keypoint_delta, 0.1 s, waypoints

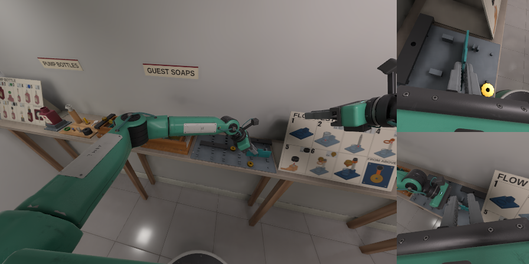R 358 228 350, -29 57 77, 94 0 35, 18. L 274 492 434, 70 71 -7, -10 0 -99, 7. Base. Camera 1351, 0 65 76, 100 0 0

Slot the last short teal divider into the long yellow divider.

R500499501501502499501503499 L500494501501500505499500491 B500501500
